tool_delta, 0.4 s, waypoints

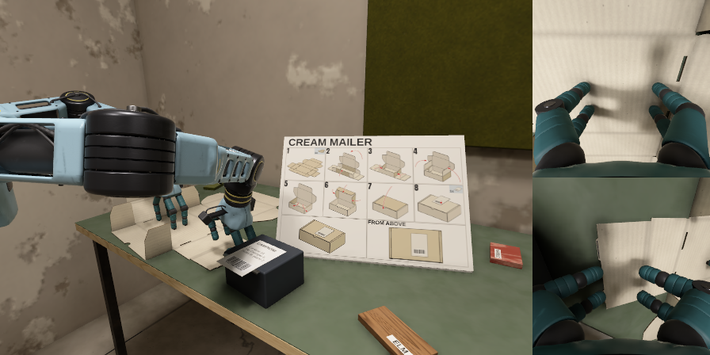R -106 344 673, -25 94 25, -65 -35 68, 39, tips 19 -28 112, 19 28 113, -19 28 112, -19 -28 112. L -309 357 891, 0 100 0, -69 0 72, 81, tips 18 48 131, 19 -49 131, -19 -48 131, -19 49 131. Base. Camera 374, -1 26 97, 100 4 0

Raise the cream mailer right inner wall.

R495495525501499500501t500499501i500500500m500500500r500499500 L500502514500500500506t500503500i500497500m500497500r500502500 B500500500
